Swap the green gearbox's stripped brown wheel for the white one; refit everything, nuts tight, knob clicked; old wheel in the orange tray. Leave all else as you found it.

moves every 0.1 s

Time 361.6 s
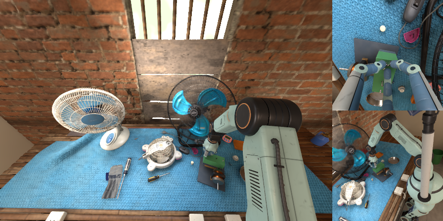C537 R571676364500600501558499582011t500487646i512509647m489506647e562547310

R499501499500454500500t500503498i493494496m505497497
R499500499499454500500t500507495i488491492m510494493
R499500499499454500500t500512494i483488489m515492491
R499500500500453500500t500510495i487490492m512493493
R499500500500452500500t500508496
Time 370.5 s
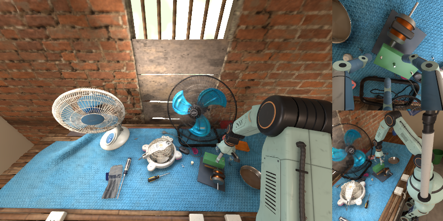C537 R591672355500600499407500536077t500452646i539523646m460523646e572543304

hold
hold
R500508500
R500516500
R500520501
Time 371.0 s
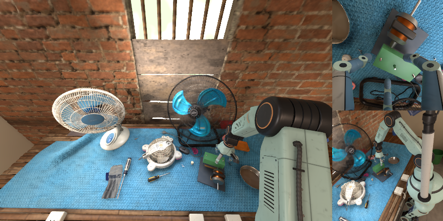C537 R591676355500600500407500536080t500452647i541524646m458524646e573545306

R500520500501500500500
R500519500
R500514500
R499509500
hold
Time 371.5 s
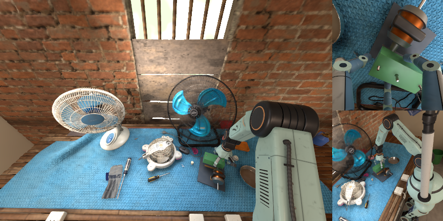C537 R591684355500600500407500536080t500452647i541524646m458524646e574551310

R500500499
hold
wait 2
Rt500505499i496497498m504497499
hold
Rt500505499i495497497m504498499
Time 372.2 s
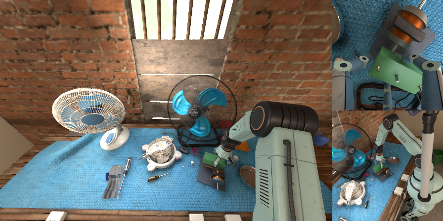C537 R591684355500600500407500536073t500455646i538522645m461522646e574551310

Rt500506494i494497494m506497494
Rt500506494i495497494
Rt500505494i499500500m501500500
Rt500504498i496498500m504498500
Rt500507499i489494498m512494498
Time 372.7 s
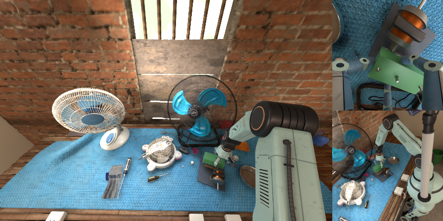C537 R591684355500600500407500536065t500461640i535520641m464521643e574551310

Rt500511499i482490494m519489494
Rt500513497i480489492m520489492
Ri481491493m520489493
Rm520490493
hold
hold
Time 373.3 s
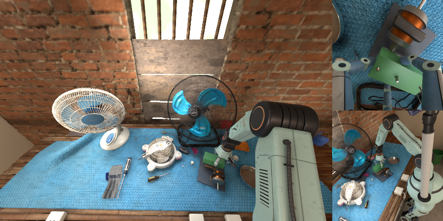C537 R591684355500600500407500536061t500463641i534518641m465519642e574551310

R500489500
R500478500
R500473500
R500472501
R500471501
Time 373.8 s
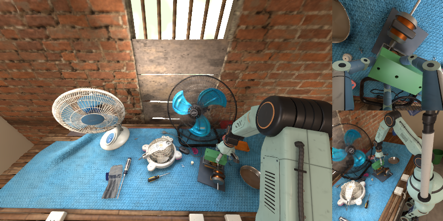C537 R591672355500600501407500536061t500463641i534518641m465519642e572544305

R501471500
R506468497
R513466495
R526478489
R539495484i480492493m520491493
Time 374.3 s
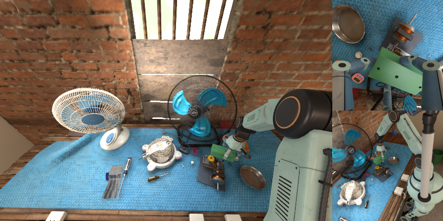C537 R600658352500600501407500536061t500463641i534518641m465519642e573535296

R545507482
R547513481
R545515481
R545515480
R545515480
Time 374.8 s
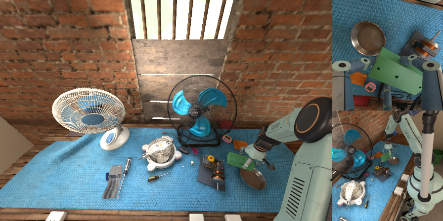C537 R623664342500600501407499536061t500463641i533519641m465519642e587540294

R545514481
R545514481
R546515481t500508498i480493492m522493492
R544515481500500500500t500505499i479493492
R545515481t500504499i479494492
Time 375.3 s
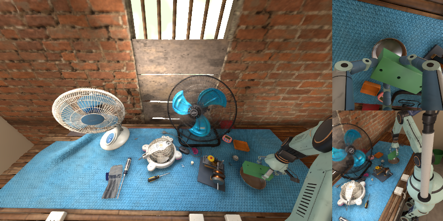C537 R648672331499600500407499536056t500468640i533517641m465517642e602549292

R546515481i480495493m522496493
R545515480
R545515480
R545515481t500504499
R545516481i479496493
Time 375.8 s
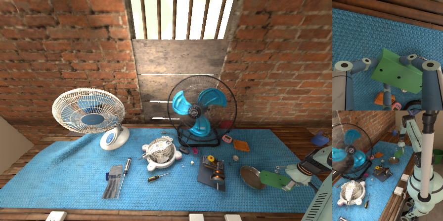C537 R676682320499600500407499536057t500468640i533517641m465518642e618562287

R544518481m522496493
R538525484
R530532487t500503500
R519533492t500501500m522497493
R509530497m523497493
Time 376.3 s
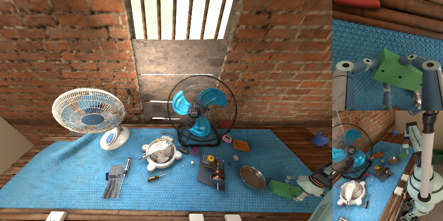C537 R692697313499600500407499536055t500470640i533517641m465518642e630581283

R502521500i478497492
R500512500t500499500
R499506500500501500500
Rt500506497i482492494m519491494
Ri482492494
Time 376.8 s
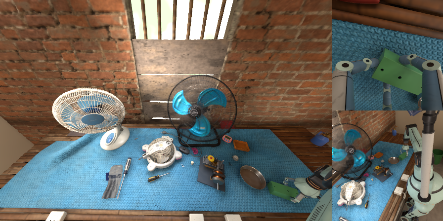C537 R692701313499600501407499537054t500470639i534516640m466517641e631587283

hold
Rt500504499i486495496m514495497
Rt500501500i495499499m505498499
R500500500t500499502i501501502m499501502
Rt500498504i502502504m497502504
R500500500t500496507i504502506m496503505
Rt500488506i507506505m493506504
Rt500487503i505506503m496505502
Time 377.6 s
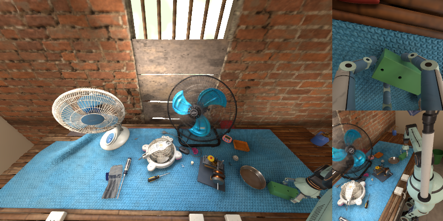C537 R692701313499600500407499537071t500461647i541520647m459521647e631586283

Rt500489500i502505500
hold
R500498500t500497500
R500493500
R500488500
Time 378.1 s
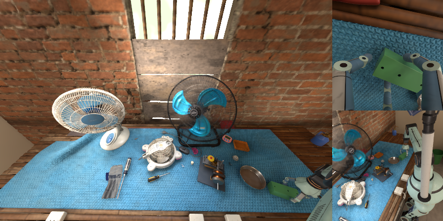C537 R692699313499600500407499537079t500452647i542524646m458523647e631585283

R500484500
R499482501
R492480504500501500500
R482481507500502500500
R470484513500504500500
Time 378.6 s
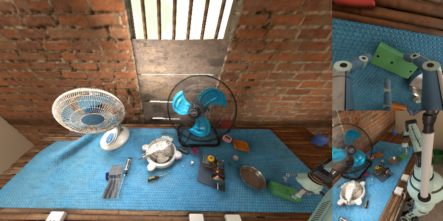C537 R687689315500600501408500539080t500452647i542524646m458523647e627575284

R460487517499506500500
R455488519499507500500
R454488519500507501500
R454488519500507501500
R454489519500507501500
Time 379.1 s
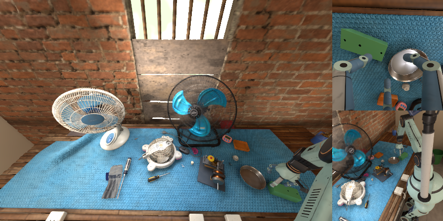C537 R662683325500600500414500551080t500452647i542524646m458523647e614560290

R454489519500507501500
R454488519500507501500
R454488520500507500500
R454489520499507500500
R454489519500507501500
